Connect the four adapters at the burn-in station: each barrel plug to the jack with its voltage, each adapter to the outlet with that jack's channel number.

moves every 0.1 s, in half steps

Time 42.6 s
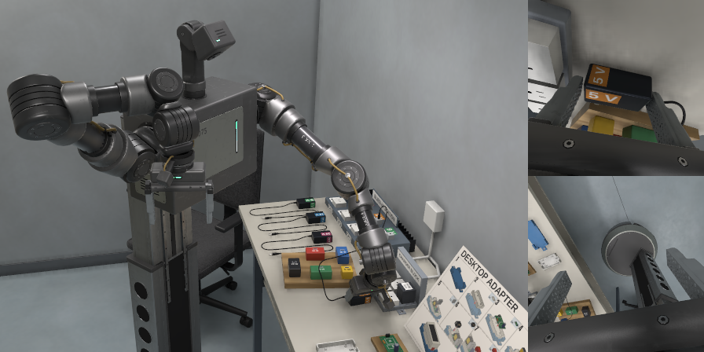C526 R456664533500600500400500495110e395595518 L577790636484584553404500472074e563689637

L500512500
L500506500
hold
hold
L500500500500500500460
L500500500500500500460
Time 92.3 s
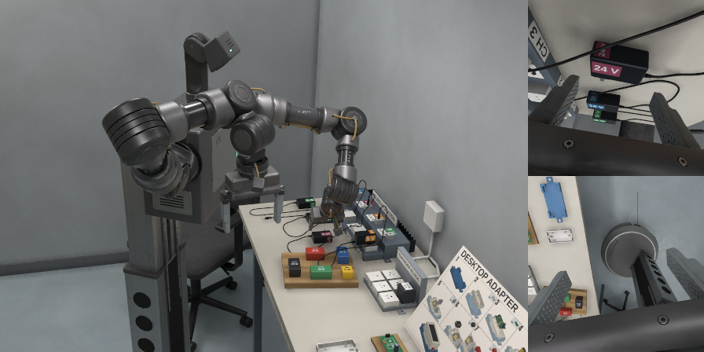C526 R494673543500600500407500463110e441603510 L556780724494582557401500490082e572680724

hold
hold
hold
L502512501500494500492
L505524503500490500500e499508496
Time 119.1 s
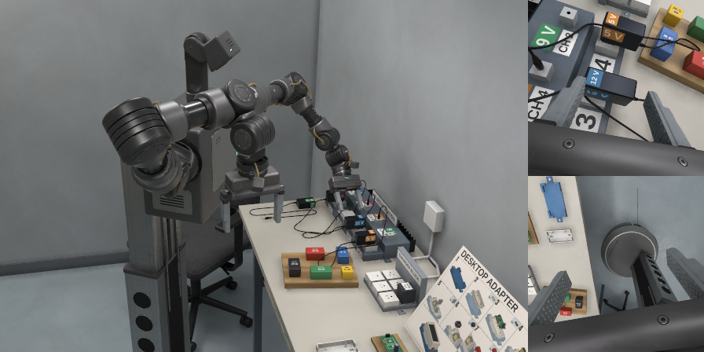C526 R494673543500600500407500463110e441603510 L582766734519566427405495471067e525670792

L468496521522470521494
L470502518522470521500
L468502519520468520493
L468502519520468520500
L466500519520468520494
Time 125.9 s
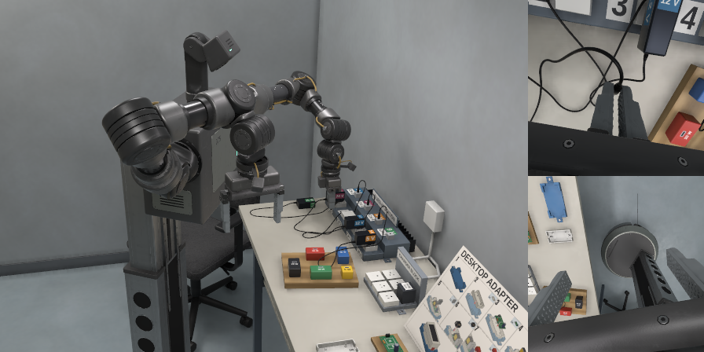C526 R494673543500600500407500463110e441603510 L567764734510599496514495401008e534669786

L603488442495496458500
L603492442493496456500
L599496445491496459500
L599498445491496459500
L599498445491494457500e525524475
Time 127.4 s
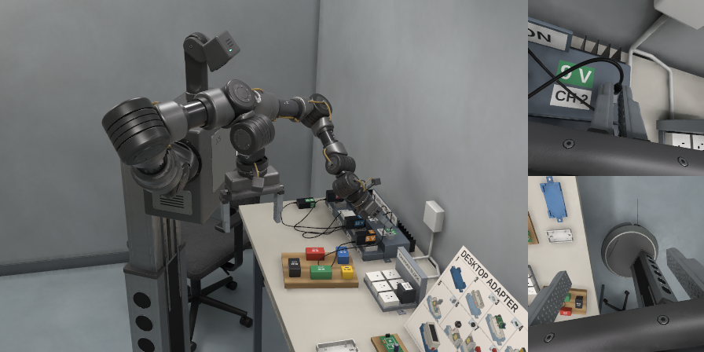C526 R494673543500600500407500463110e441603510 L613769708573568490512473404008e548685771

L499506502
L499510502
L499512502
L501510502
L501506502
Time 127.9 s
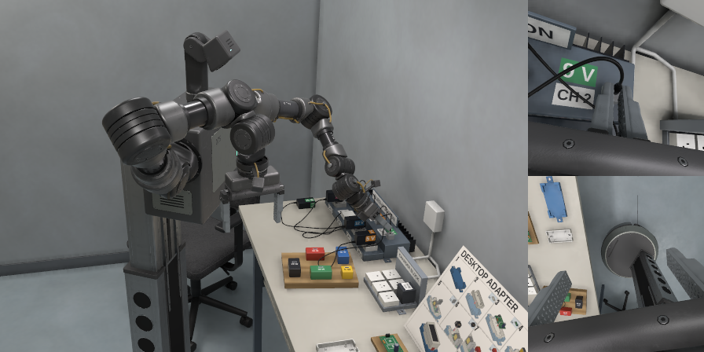C526 R494672543500600500407500463110e441603510 L613771709573568490512473404008e548686771

L498504501502500499500
L498504501513500503500
L499506498526500506500
L498508494536500505500
L500510494536500505500
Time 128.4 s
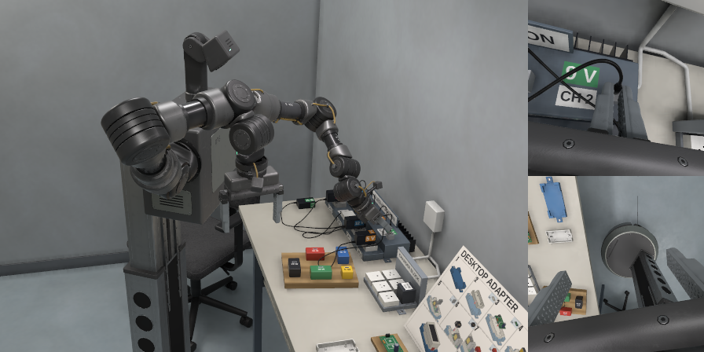C526 R494673543500600500407500463110e441603510 L613771708572570503513492401008e552687766

L501508496524502504500
L501508498509502504500
hold
hold
hold
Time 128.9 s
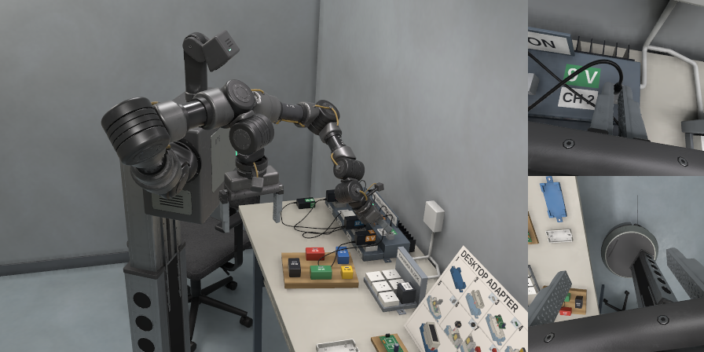C526 R494672543500600500407500463110e441603510 L613771708571570508512499401008e554688762

R502500499 L502500501495500503500
L502492501487500505500
L501490502476500502500e483480531
L499490504470500497500
L497492505470502495500
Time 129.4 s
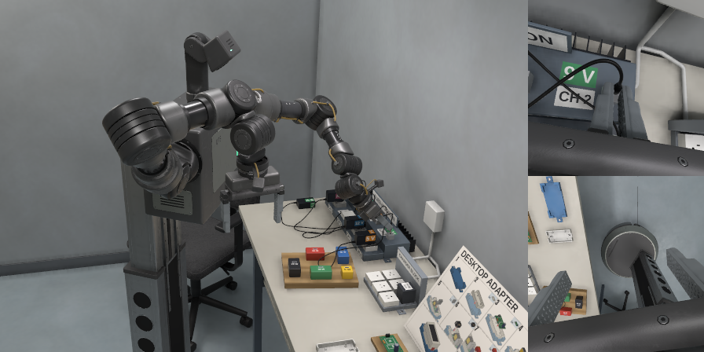C526 R494672543500600500407500463110e441603510 L613770708570571497513483402008e551685767

L499494504474502496500
L501496502483500498500
hold
hold
hold
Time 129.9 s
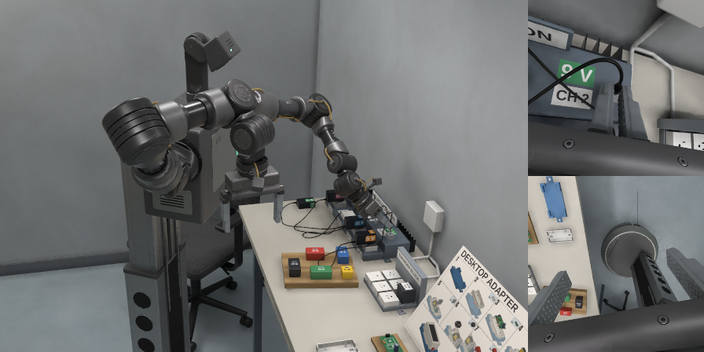C526 R494673543500600500407500463110e441603510 L613769708571570490512473404008e548685771

R500500500
L500502500501500498500
L502508499
L502512499501500498500
L502510501
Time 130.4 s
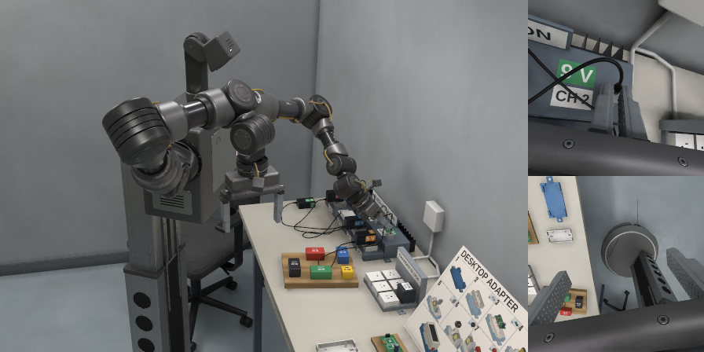C526 R494672543500600500407500463110e441603510 L613770708572569490512474404008e548686771

L501508502
L499506502
L498504501506500500500
L498506499519500503500
L499508496533500506500
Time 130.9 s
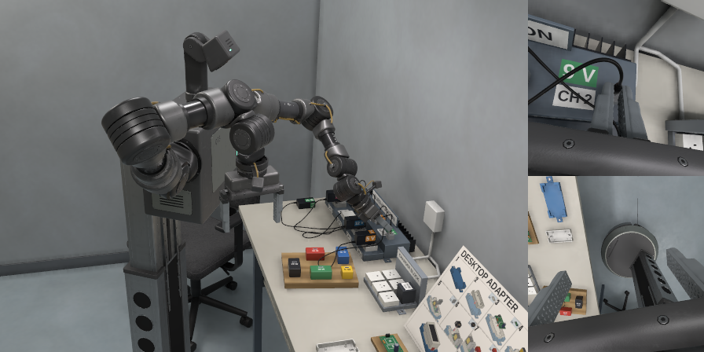C526 R494672543500600500407500463110e441603510 L613771708572570496512482402008e549687769

L502506493539500506500
L502504493532500504500
hold
L499502498504500501500
L500502500e505494497
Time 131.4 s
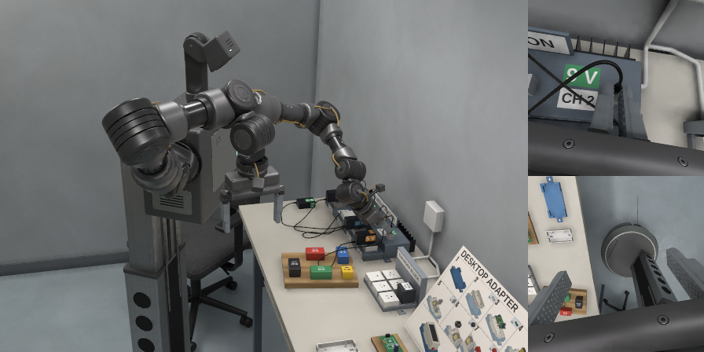C526 R494673543500600500407500463110e441603510 L613772708570571509513500401008e554689761

hold
L501502498
L500502500
L500504500
L502510499499500502500
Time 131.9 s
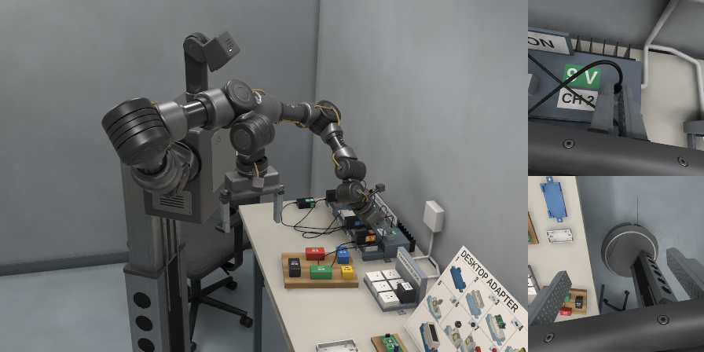C526 R494672543500600500407500463110e441603510 L613772708570571509513500401008e555688761

L502518499499500504500
L502526499
L502530499499502504500
L502528499
hold
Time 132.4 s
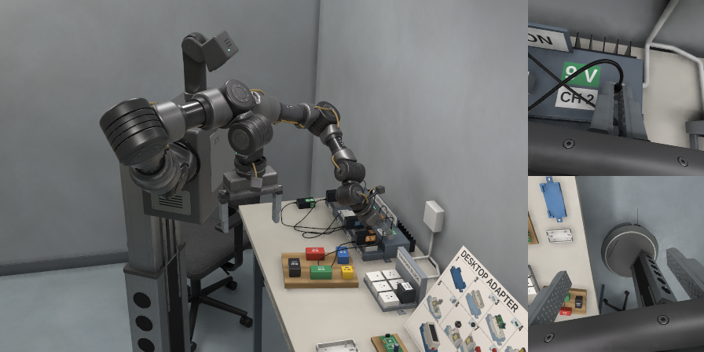C526 R493672543500600500407500463110e441603510 L613774708570571509513500401008e555689760

L502514499499500504500
R506500500 L502506499499500502500
L502500499
R502500501 L500496500
L500494500
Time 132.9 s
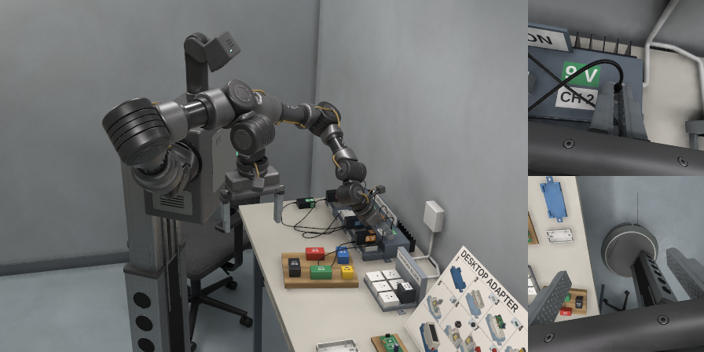C526 R494673543500600500407500463110e441603510 L613774708569572508512499401008e555689761

hold
hold
L498498501500500500500
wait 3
L500500500
hold
hold
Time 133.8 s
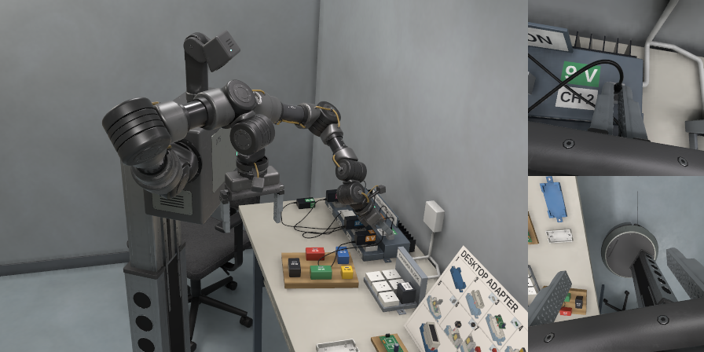C526 R494673543500600500407500463110e441603510 L613774708569572508512499401008e555689761

hold
L498500501500500500514
L500498500
L500496500501500498500
hold
hold
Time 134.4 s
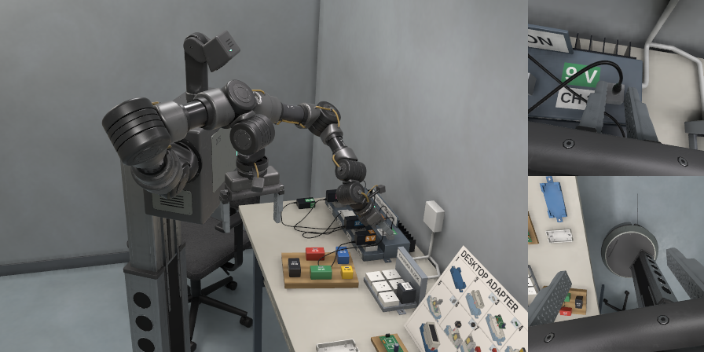C526 R494673543500600500407500463110e441603510 L613773708570571508512500401022e555689761

hold
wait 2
L478480502501502510503
L454460506501506520511
L440456524507512525500
L434472542513520526509e486460535
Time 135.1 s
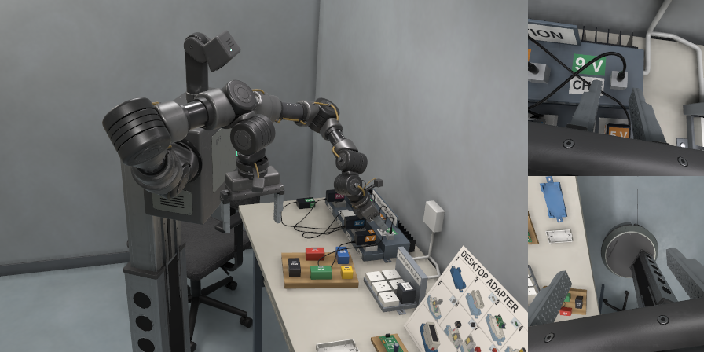C526 R494673543500600500407500463110e441603510 L606768709562578507508502400033e553686764

L436484556517524527500
L437490560519526526509
L437492560519528524500
L436494558519528524509
L436494558521528524500
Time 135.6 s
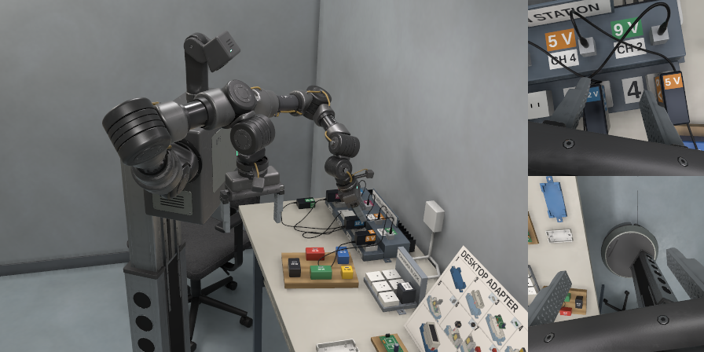C526 R494673543500600500407500463110e441603510 L590765723547588507483517403060e547678775

L438492555521528524508
L438492557519526524500
L439494559519526524506
L440498563519526524500
L442500563519526524505
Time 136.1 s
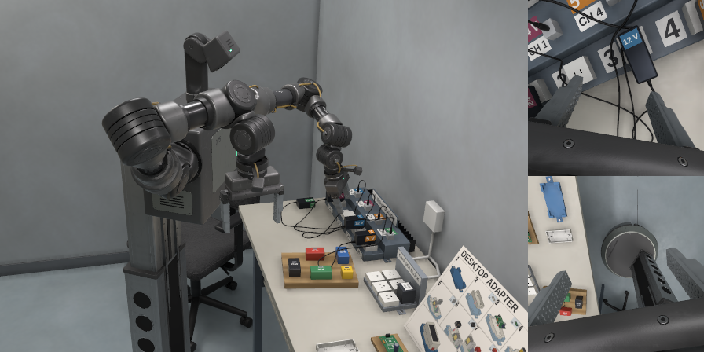C526 R494673543500600500407500463110e441603510 L575763738530594513457526414074e539673782

L444502564519526526500
L445504566519526526500
L447508567519526524500
L448510569519526524503
L450512569519524526500
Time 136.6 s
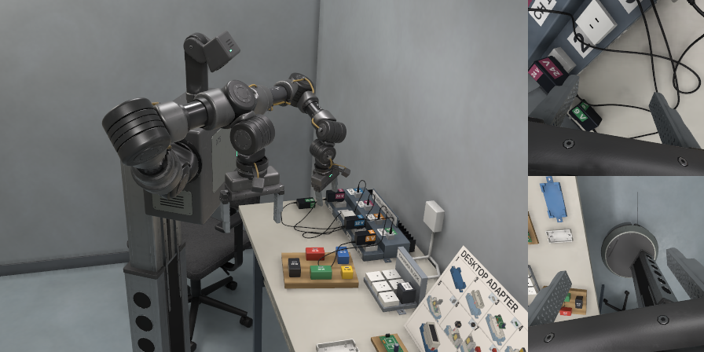C526 R494673543500600500407500463110e441603510 L561764754514596524433527431082e532670788

L454514570519524526500
L454516570519524526500
L456516569519524526500
L455516572519526526500e493498504
L456516571517526525500
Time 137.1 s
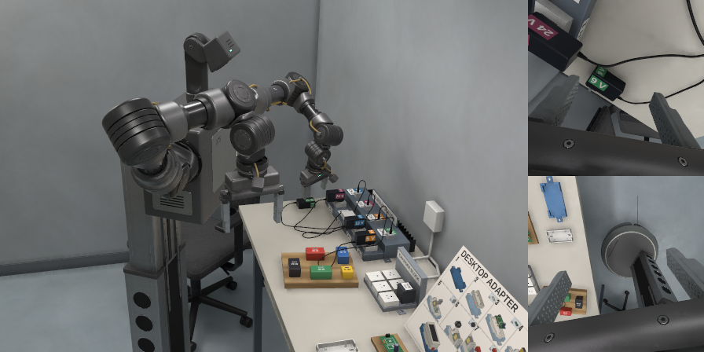C526 R494673543500600500407500463110e441603510 L550768772499593538415519452082e528670790

L458518571519524524500
L462522570519524526500
L480530559519524524500
L501540545516522523500
L515542527513518519500
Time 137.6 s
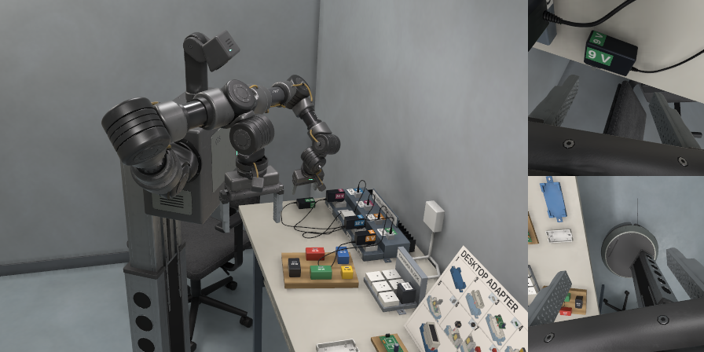C526 R494673543500600500407500463110e441603509 L543775788490584553404505473082e530674788

L521536515510514514500
L516522506506508507500
hold
hold
hold
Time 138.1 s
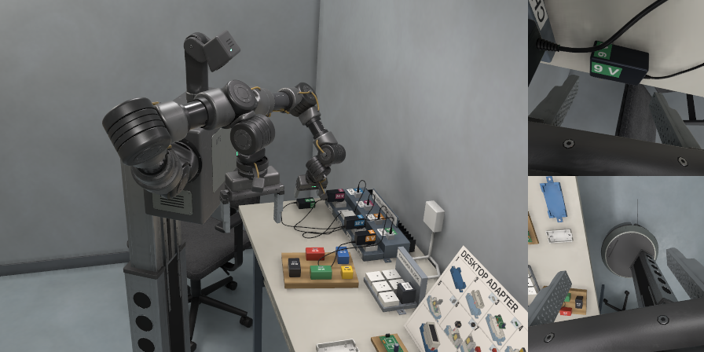C526 R494673543500600500407500463110e441603509 L546780790488581557402500479082e535679784

hold
L502512499500500500492
L503522503
L501528504
L499528504
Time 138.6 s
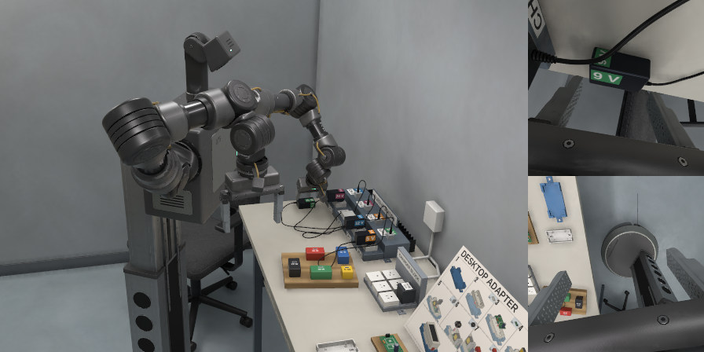C526 R494673543500600500407500463110e441603509 L546784790488581557402500479074e536680783

L499528502
L501530502
L499526502
L499522502
L499514502
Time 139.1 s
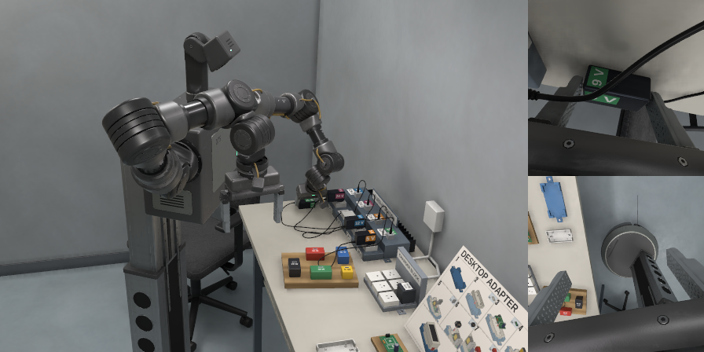C526 R494673543500600500407500463110e441603509 L546791791488581557402500479074e537684781

L500508500
hold
hold
L500500500500500500460
L500500500500500500460
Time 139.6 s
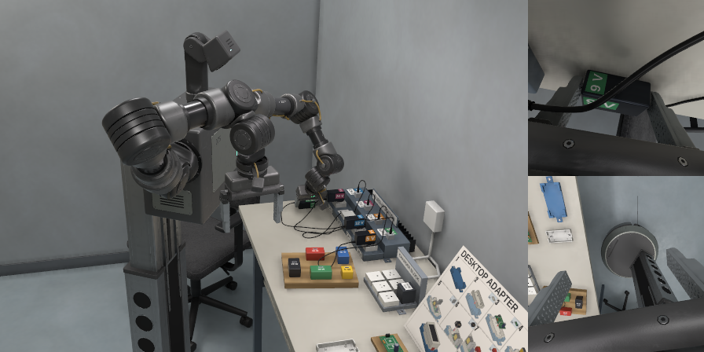C526 R494673543500600500407500463110e441603509 L546792791488581557402500479071e537685781

L500500500500500500460
L500500500500500500490
L500500500500500500490
L500500500500500500490
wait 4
L501468498491500498500
L502434493480500495500
L505408488469500493500
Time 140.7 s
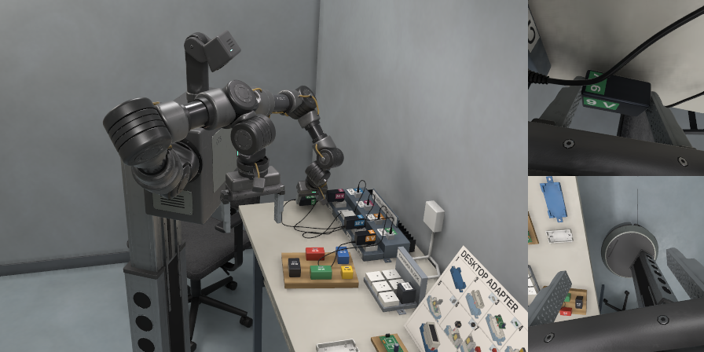C526 R494673543500600500407500463110e441603509 L547786790489585552402500479069e533679786

L510402481463500493500
L517408471459500492500
L524420465458500490500
L529432459458500490500
L533438458459500492500
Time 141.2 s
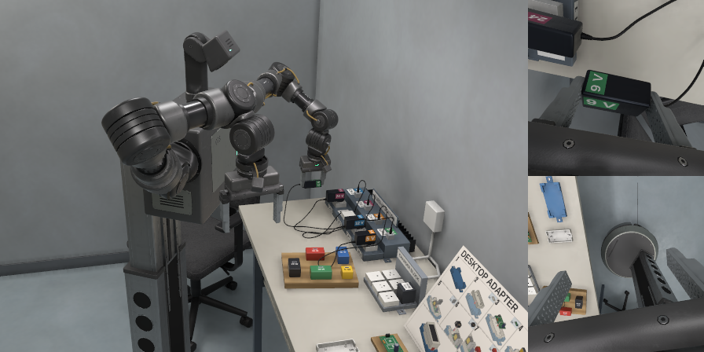C526 R494673543500600500407500463110e441603510 L551764783496598521402500479069e513663798

L534446456459500492500
L535452458459500492500e464492513
L535460458458500490500
L536470457458500490500
L537482459461500492500
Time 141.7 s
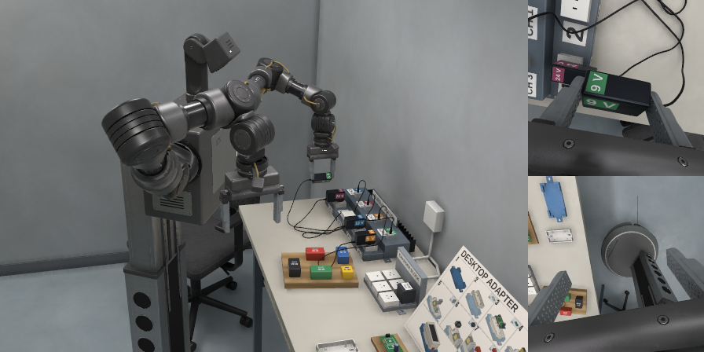C526 R494673543500600500407500463110e441604510 L559753773503599486402500479069e505660800

L539494461459500492500
L540504463458500490500
L542512464458500490500
L542518464460500490500
L542522464461500492500
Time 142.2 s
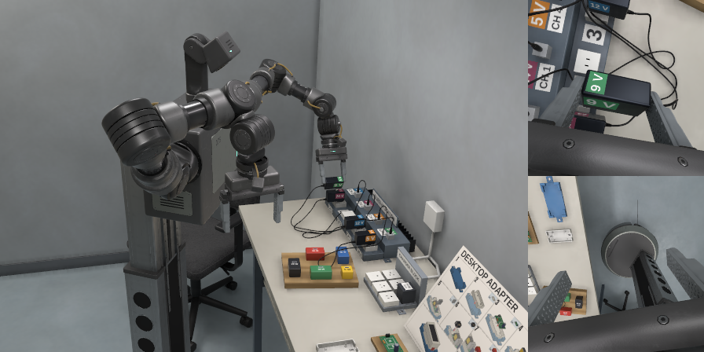C526 R494673543500600500407500463110e441604510 L570754763510587452402500480069e508661800

L543524466461500492500
L541526467461500492500
L532534473463498491500
L524542481467498492500
L512544489474500494500e543536476
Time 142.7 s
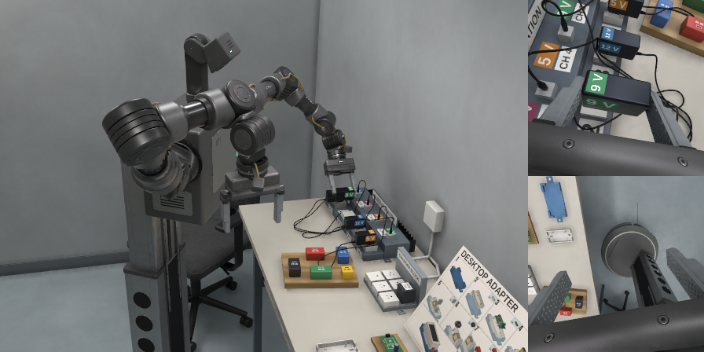C526 R494673543500600500407500463110e441604510 L579762756516566427402500479069e519668795

L504542493480500495500e538540478
L499528496489500497500e525528483
Le507514494
hold
hold
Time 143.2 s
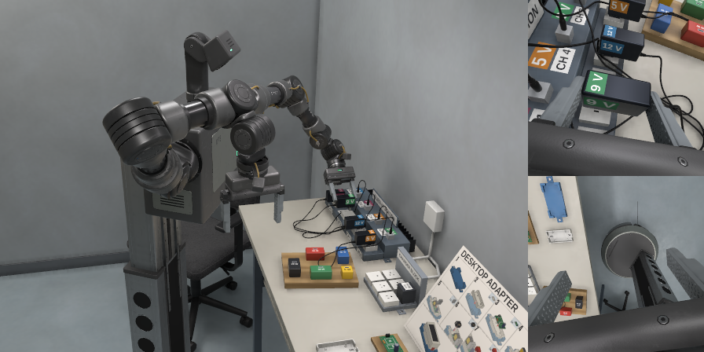C526 R494673543500600500407500463110e441603509 L580768755517559421402501480069e524674792

hold
L500506500498498501500
L499514498
L498518499
L498514499498500501500
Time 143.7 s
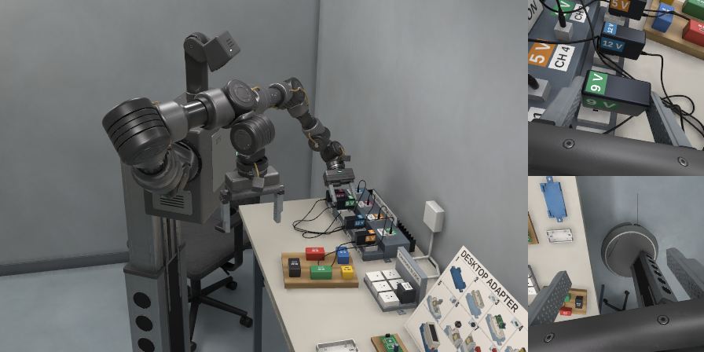C526 R494673543500600500407500463110e441603509 L580770755517558420402500479069e524676791

L498512501
L500508500
L502508499
L500510500
hold
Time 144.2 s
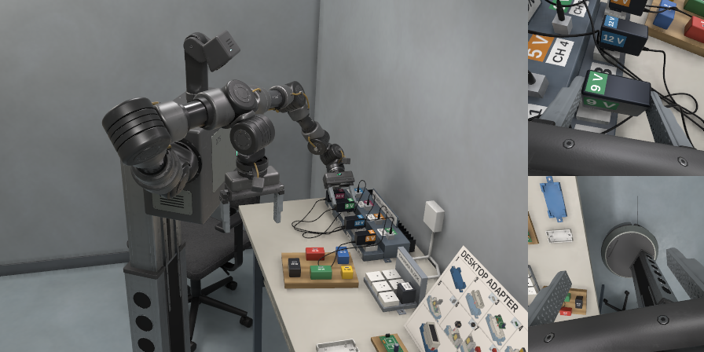C526 R494673543500600500407500463110e441603509 L579773755517557420402500479069e525679790

hold
hold
L499510498502500501500
L501516498503500503500
L501522498503500505500
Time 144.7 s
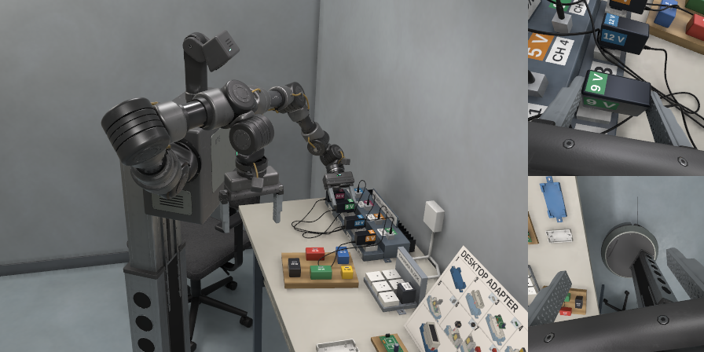C526 R493673543500600500407500463110e441603509 L580773755517558420402500479069e526679790

L499528498
L500528500
L499534498
L501538498504500507500
L501544498
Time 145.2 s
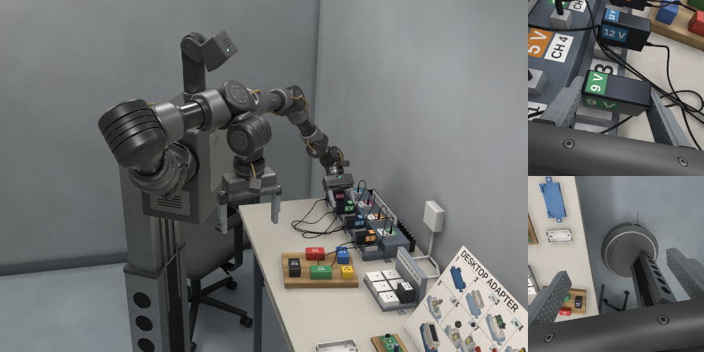C526 R493673543500600500407500463110e441603509 L579776755518558420402501479069e526682789

L501542498505500511500
L501534498
L500522500502500506500
L500508500501500502500
L500502500498500501500
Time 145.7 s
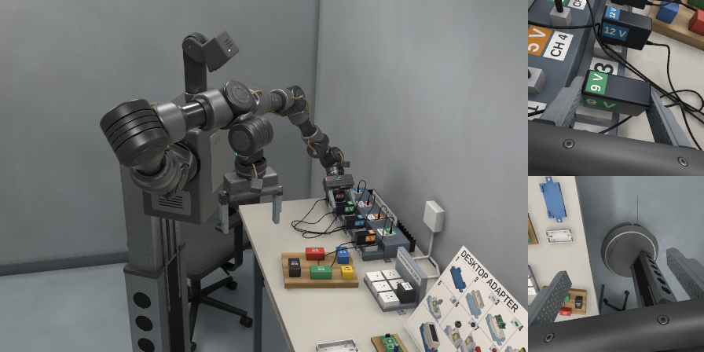C526 R494673543500600500407500463110e441603509 L579776755517558420402500479069e526682789

L500498500
hold
hold
L499496498
hold
hold
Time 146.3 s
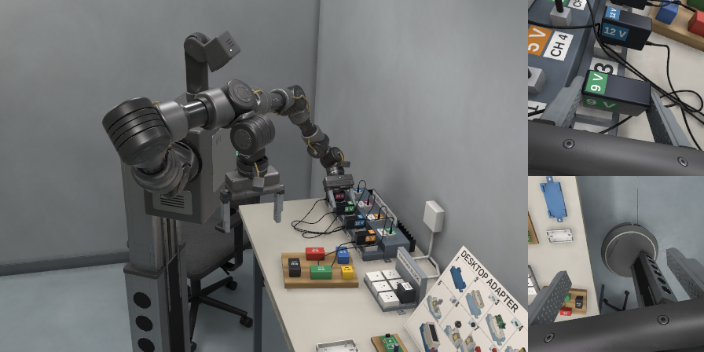C526 R494672544500600500407500463110e441603510 L580776755517557420402500479069e526681789

L500500500
hold
hold
hold
L498500501500500500513
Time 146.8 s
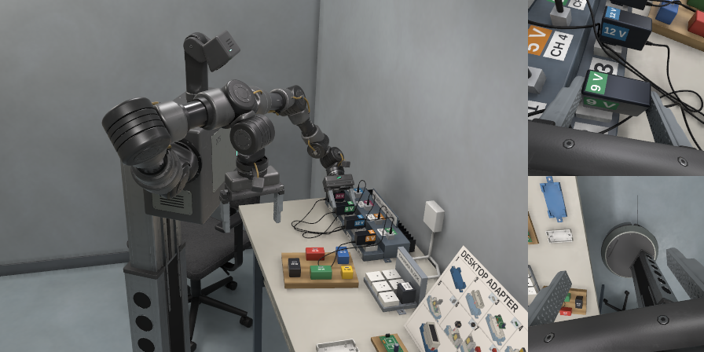C526 R494673543500600500407500463110e441603510 L580776755517557420402500479069e526682789

R500500500 L498498501
hold
hold
hold
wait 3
L497472511506500500500
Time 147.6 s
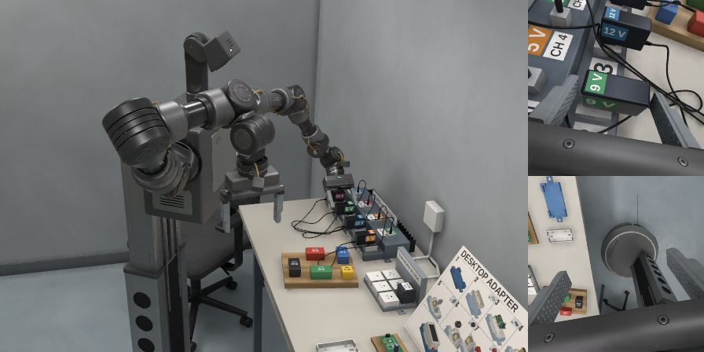C526 R494673543500600500407500463110e441603510 L579775755517557420402500479082e526681789

L487442522511500501489
L457424526
L425428522502500501476
L406434518498500501500
L399440516496500499481
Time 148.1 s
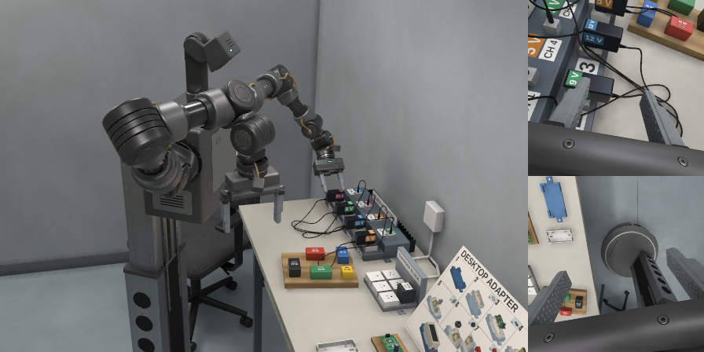C526 R494673543500600500407500463110e441603510 L567760760517561423402500478058e511664799

L400448512494502500500
L404452511494502500494
L423460507
L444470506496500499500e448472507
L469484502e470488504
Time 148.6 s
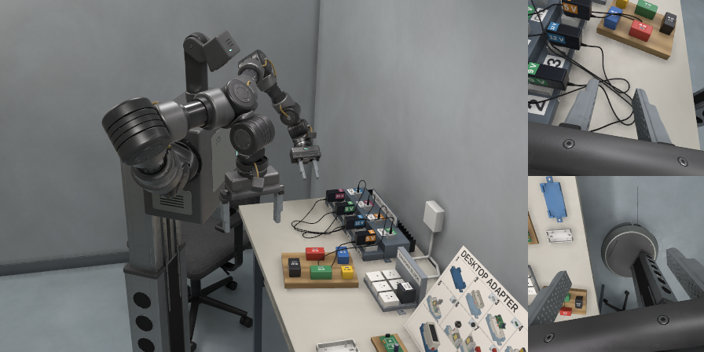C526 R494672543500600500407500463110e441603509 L546749762518558421402500479040e492653803

Le488498501
hold
hold
hold
hold
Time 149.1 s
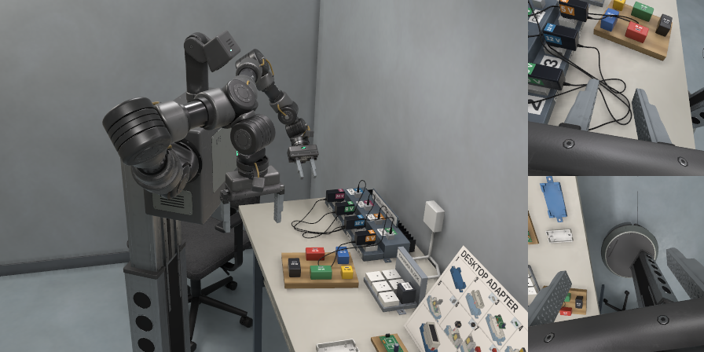C526 R494673543500600500407500463110e441603510 L545748763518557420402500479040e491653803

hold
hold
hold
hold
hold
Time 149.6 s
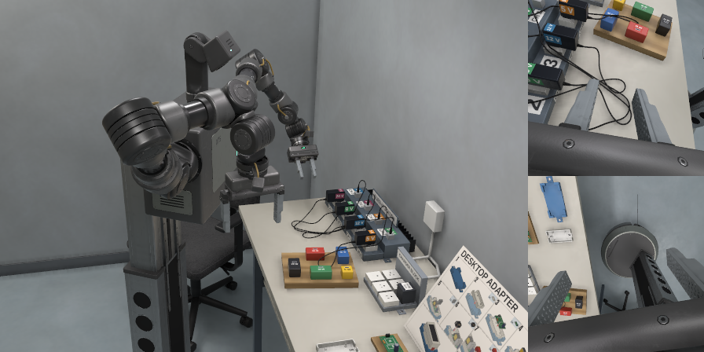C526 R494673543500600500407500463110e441603510 L545748763518557420402500479040e491653803

hold
hold
hold
hold
hold
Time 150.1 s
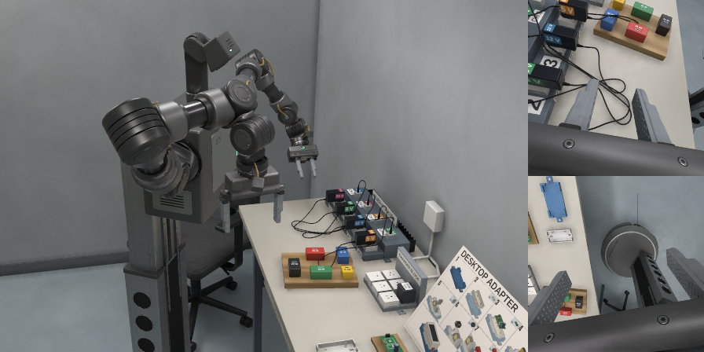C526 R494673543500600500407500463110e441603510 L544748763518557420402500479040e491653803

done
